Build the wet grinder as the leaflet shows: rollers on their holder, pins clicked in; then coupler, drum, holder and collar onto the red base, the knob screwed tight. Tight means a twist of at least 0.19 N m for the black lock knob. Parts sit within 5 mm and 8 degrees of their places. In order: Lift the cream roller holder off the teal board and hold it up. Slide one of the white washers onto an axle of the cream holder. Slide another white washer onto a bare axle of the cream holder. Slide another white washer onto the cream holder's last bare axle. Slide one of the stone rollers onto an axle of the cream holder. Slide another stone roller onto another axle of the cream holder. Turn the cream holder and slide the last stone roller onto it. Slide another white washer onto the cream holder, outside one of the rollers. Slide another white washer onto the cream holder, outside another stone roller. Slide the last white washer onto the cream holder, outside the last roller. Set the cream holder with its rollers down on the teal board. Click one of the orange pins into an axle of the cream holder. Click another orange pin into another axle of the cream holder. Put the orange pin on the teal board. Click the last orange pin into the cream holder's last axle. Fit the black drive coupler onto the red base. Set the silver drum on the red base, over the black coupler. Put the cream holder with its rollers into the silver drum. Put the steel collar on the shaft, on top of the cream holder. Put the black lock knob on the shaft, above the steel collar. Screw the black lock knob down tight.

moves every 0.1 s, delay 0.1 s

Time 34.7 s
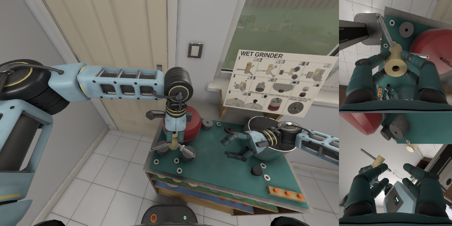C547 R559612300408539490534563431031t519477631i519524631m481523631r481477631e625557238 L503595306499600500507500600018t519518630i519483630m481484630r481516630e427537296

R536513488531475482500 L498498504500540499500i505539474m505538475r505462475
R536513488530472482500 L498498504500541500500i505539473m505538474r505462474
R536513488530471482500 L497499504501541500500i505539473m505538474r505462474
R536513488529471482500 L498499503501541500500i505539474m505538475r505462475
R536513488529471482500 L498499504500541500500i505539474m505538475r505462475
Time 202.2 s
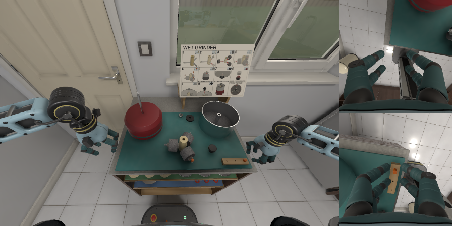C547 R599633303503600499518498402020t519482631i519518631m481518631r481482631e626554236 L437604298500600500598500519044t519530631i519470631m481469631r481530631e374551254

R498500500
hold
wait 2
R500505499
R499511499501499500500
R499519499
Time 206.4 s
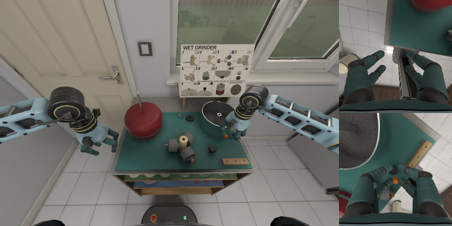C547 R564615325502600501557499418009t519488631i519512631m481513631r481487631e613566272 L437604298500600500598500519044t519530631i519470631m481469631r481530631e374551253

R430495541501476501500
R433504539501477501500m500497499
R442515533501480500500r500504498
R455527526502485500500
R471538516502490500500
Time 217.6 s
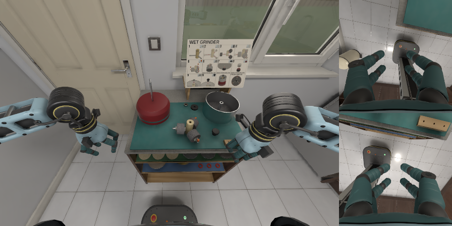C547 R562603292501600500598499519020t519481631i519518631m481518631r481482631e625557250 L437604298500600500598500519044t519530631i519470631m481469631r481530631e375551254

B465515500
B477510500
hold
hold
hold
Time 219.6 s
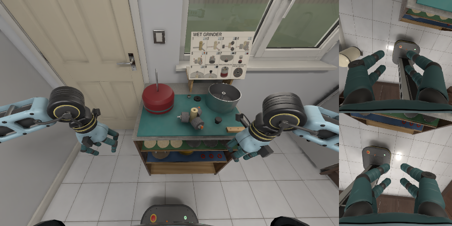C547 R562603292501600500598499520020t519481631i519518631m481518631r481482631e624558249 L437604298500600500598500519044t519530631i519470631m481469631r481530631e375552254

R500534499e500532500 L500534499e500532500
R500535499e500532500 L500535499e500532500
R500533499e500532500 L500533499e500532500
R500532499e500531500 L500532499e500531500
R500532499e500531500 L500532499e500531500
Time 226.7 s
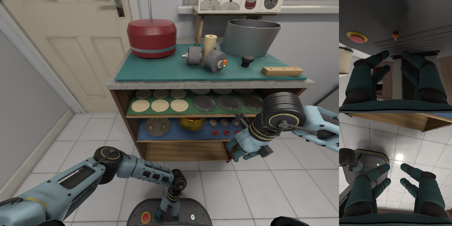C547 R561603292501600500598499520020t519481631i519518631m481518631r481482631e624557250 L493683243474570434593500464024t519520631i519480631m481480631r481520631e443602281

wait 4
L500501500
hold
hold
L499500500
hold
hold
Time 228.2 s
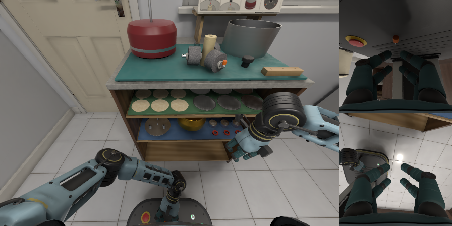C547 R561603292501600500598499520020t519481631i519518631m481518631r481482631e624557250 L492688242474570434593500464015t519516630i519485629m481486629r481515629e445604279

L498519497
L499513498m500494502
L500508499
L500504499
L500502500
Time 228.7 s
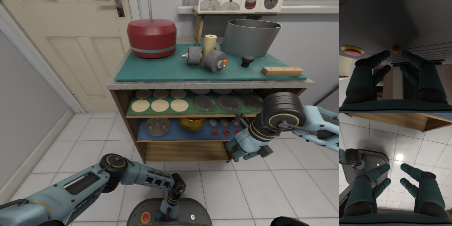C547 R561603292501600500598499520020t519481631i519518631m481518631r481482631e624557250 L492694241473571434593500463022t519519631i519481631m481481631r481518631e448606276

hold
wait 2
Lt500494500i500505500m500505500r500495500
hold
Lt500494500i500505500m500505500r500495500
Lt500495500i500505500m500505500r500495500
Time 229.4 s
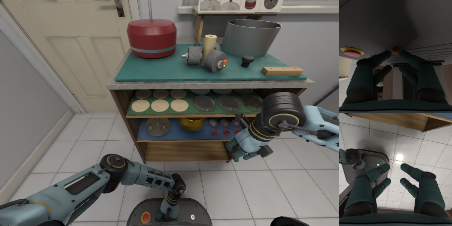C547 R561603292501600500598499520020t519481631i519518631m481518631r481482631e624557250 L492694241474571434593500463013t519514632i519485631m481485631r481515631e448606276

Lt500496499i500504499m500504499r500496499
Lt500496498i500505498m500505498r500495498
Lt500499500i500502500m500502500r500499500
hold
Lt500499500i500502500m500501500r500498500
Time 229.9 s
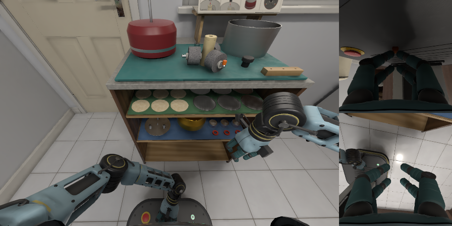C547 R561603292501600500598499520020t519481631i519518631m481518631r481482631e624557250 L492694241474571434593500463004t519510631i519490631m481490631r481511631e448606276

Lt500501500i500500501m500500501r500500501
hold
Li500499500
hold
hold
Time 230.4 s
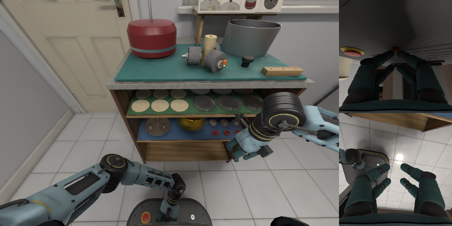C547 R561603292501600500598499520020t519481631i519518631m481518631r481482631e624557250 L492694241474571435593500463005t519511631i519490631m481490631r481511632e448606276

Lt500508500i500492500m500492500r500508500
Lm500491499
hold
Li500496500m500496500
hold
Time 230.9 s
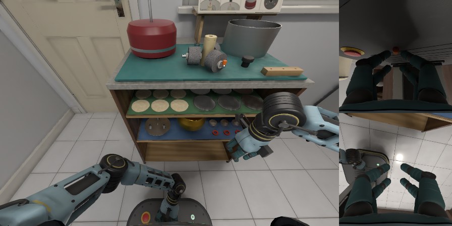C547 R561603292501600500598499520020t519481631i519518631m481518631r481482631e624557250 L492694241474571434593500463020t519518631i519482631m481482631r481518632e448606276

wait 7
L500497500
L500493500
L499489500504500498500
L499486499508500497500
L498487499517500494500
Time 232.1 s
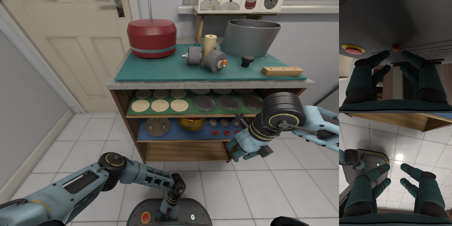C547 R561603292501600500598499520020t519481631i519518631m481518631r481482631e624557250 L492692242474572436593500463022t519519631i519481631m481481631r481518632e447605277

L498490499524499491500
L498493498531499488500
L498495498534499486500
L498496497535499485500
L499497497533499485500
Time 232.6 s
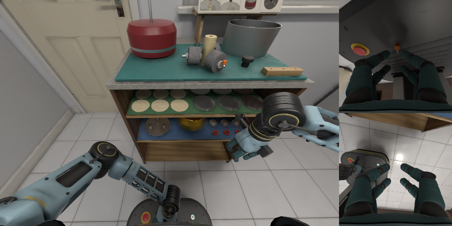C547 R561603292501600500598499520020t519481631i519518631m481518631r481482631e624557250 L491689242487595473593502464022t519519631i519481631m481481631r481518632e439598285

L500497497527499487500
L501498498520499490500
L501499499513499494500
hold
L500500499
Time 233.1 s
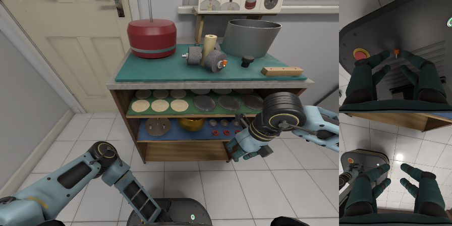C547 R561603292501600500598499520020t519481631i519518631m481518631r481482631e624557250 L492688242500600499594500465022t519519631i519481631m481481631r481518632e438599284

hold
hold
hold
Lt500503501i500498501m500498501r500503501
Lt500514503i500486503m500486503r500514503
Lt500530503i500470503m500470503r500531503
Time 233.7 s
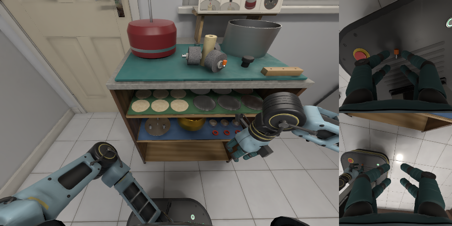C547 R561603292501600500598499520020t519481631i519518631m481518631r481482631e624557250 L492689242500600500594500465028t519522632i519479632m481479632r481521633e438599284

Lt500537501i500459500m500459500r500541500
Lt500533497i500463497m500463497r500537497
Lt500521496i500476496m500476496
hold
hold
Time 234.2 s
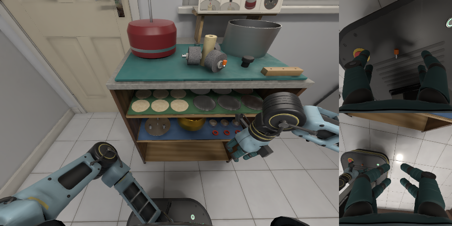C547 R561603292501600500598499520020t519481631i519518631m481518631r481482631e624557250 L492689242500600500594500465112t519564631i519436632m481436632r481565632e438599284

hold
Lt500488500i500512500m500511500r500489500
hold
Lt500488500i500512500m500511500
Lt500489500i500510499m500510499r500491499
Lt500488496i500511499m500510499r500491499
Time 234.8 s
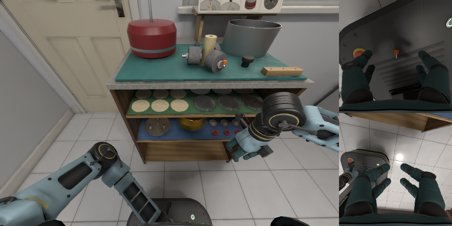C547 R561603292501600500598499520020t519481631i519518631m481518631r481482631e624557250 L492689242500600500594500465090t519553631i519446631m481446632r481555632e438599284

Lt500488492i500511495m500510498r500490500
Lt500485485i500512488m500511490r500489493
Lt500485484i500517482m500514485r500488487
Lt500488487i500514484m500516483r500484482
Lt500491491i500511488m500513486r500486485
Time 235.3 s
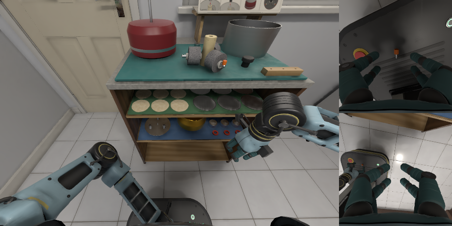C547 R561603292501600500598499520020t519481631i519518631m481518631r481482631e624557250 L492688242500600500594500465048t519530616i519466619m481463622r481539624e438599284

Lt500492495i500509492m500510490r500489488
Lt500498498i500508496m500508494r500491493
Lt500497499i500503498m500504497r500493496
Li500503499m500503499r500498498
Lm500503500r500498499
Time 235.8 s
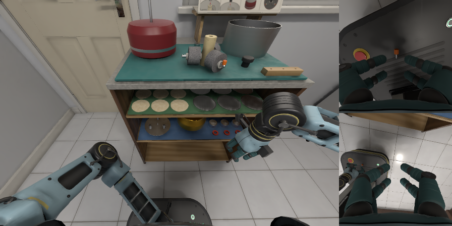C547 R561603292501600500598499520020t519481631i519518631m481518631r481482631e624557250 L492689242500600500594500465030t519523609i519477610m481476610r481524610e438599284

Lt500499499i500503498m500503498r500497498
Lt500497498i500506497m500506497r500494497
Lt500499500i500501500m500501500r500498500
Lt500500501r500500501
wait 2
B497501500
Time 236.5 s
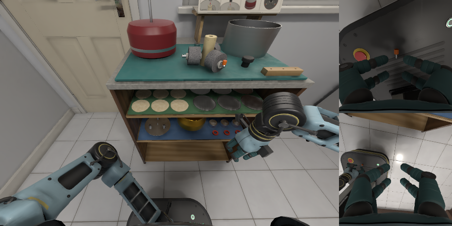C547 R561603292501600500598499520020t519481631i519518631m481518631r481482631e624557250 L492689242500600500594500465025t519521609i519480609m481480609r481521609e438599284

B488505500
B475509500
B463514500
B453518500
B447520500
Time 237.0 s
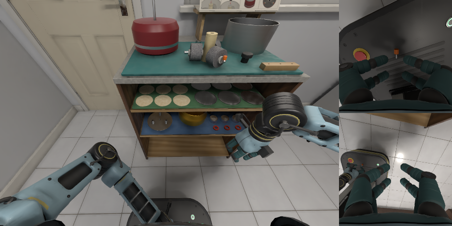C547 R561603291501600500598499520020t519481631i519518631m481518631r481482631e624557249 L492688242500600500594500465025t519521609i519480609m481479609r481521609e438599283

B443521500
B443522500
B446521500
B453518500
B462514500
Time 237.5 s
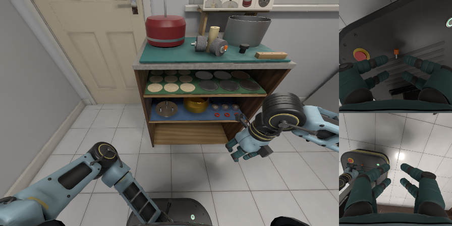C547 R562603292501600500598499520020t519481631i519518631m481518631r481482631e624557250 L492689243500600500594500465025t519521609i519480609m481479609r481521609e438599285

B473510500
B486505500
hold
hold
hold
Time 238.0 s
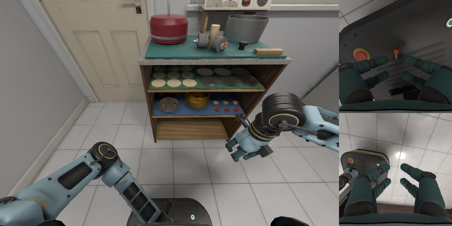C547 R561603292501600500598499520020t519481631i519518631m481518631r481482631e624557249 L492689242500600500594500465025t519521609i519480609m481479609r481521609e438599284

hold
Lt500499500i500501500m500501500r500499500
L499502498t500495500i500505500m500505500r500495500
L499504497
L498507494499500500500t500495500m500505500r500495500
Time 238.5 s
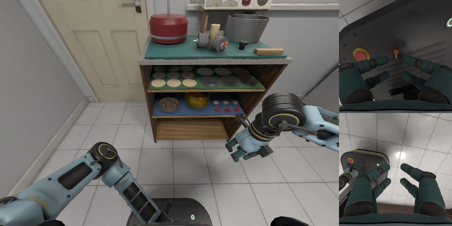C547 R561603292501600500598499520020t519481631i519518631m481518631r481482631e624557250 L492689242500600500594500465019t519517609i519483609m481483609r481518609e438600284

L498509492t500495500i500505500m500505500r500495500
L498511490499499500500t500495500i500505500m500505500r500495500
L497512490499499501500t500495500m500505500r500495500
L497512490t500495500i500505500m500505500r500495500
L497512490499500501500t500495500i500505500m500505500r500495500
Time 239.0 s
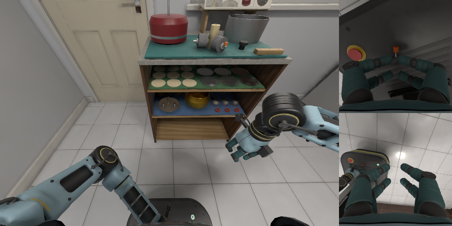C547 R561603292501600500598499520020t519481631i519518631m481518631r481482631e624557250 L491693238499600499594500466006t519510609i519489609m481489609r481511609e439602281

L497512490499500500500t500495500m500505500r500495500
L498512491498500500500t500495500i500505500m500505500r500495500
L498512492t500499500i500501500m500501500r500499500
L499512495t500496497i500506496m500506496r500494496
L499513497t500498498i500503498m500503498r500497498
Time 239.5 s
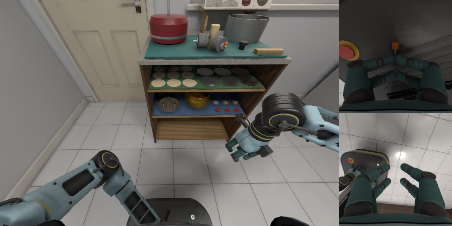C547 R561603292501600500598499520020t519481631i519518631m481518631r481482631e624557250 L490698235499600497594500466000t519506610i519492609m481493610r481507610e439605279

L499512499m500503498
L500510501
L501506503
L502503506t500499499
L503501509i500502499m500502498r500498498
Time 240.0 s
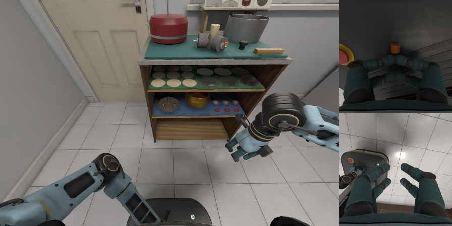C547 R561603292501600500598499520020t519481631i519518631m481518631r481482631e624557250 L490702236499600497594500466000t519505609i519493609m481494609r481506609e440606277

L504501513
L506500517t500495496i500508494m500509493r500491493
L507500520t500490492i500515487m500516486r500485486
L508500521t500488489i500518482m500518482r500482482
L508500522m500518482
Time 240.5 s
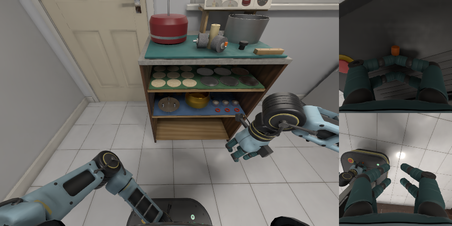C547 R561603292501600500598499520020t519481631i519518631m481518631r481482631e624557250 L492702241499600497594500466000t519505608i519494608m481495608r481505608e440605278

L508500523m500517483
L508500523
L508500522
L508500522e497500500
L508499522e496501500
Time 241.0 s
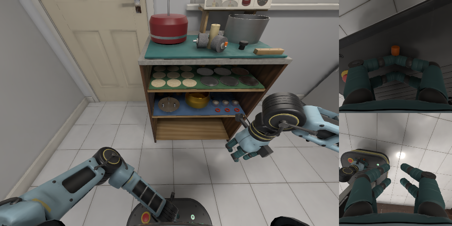C547 R561603292501600500598499520020t519481631i519518631m481518631r481482631e624557250 L496702251499600497594500466000t519505608i519494608m481496608r481505608e441603281

L506500519e497500500
L505500515
L503500509
hold
hold
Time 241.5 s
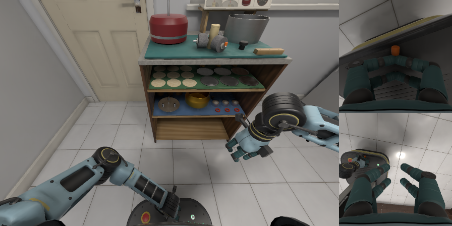C547 R561603292501600500598499520020t519481631i519518631m481518631r481482631e624557250 L498702257499600496594500466000t519505608i519494608m481496608r481505608e441602281

hold
hold
L501499503
L502499506
L504499511
L505500515
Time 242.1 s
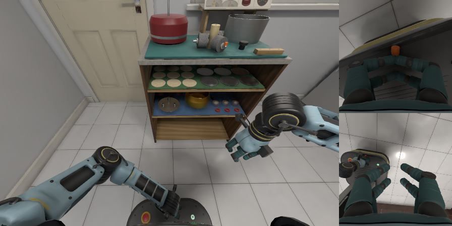C547 R561603292501600500598499520020t519481631i519518631m481518631r481482631e624557250 L498702258499600497594500466000t519505608i519494608m481496608r481505608e441602281

L506500518
L506500519
L507499519
L507499518501499500500
L506499516
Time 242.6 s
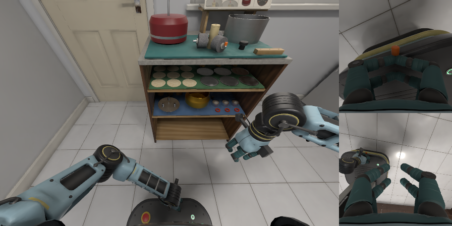C547 R561603292501600500598499520020t519481631i519518631m481518631r481482631e624557250 L501702266499600496594500466000t519505608i519494608m481496608r481505608e443601282

L504500514
L503500511
L503500509
L503499507
L502499507
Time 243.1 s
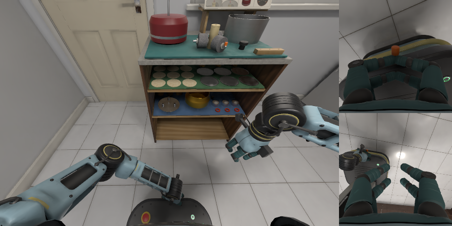C547 R561603292501600500598499520020t519481631i519518631m481518631r481482631e624557250 L503702271499600497594500467000t519505608i519494608m481496608r481505608e444600283

L502499506
L502500506
L502500506
L502500507
L502500507
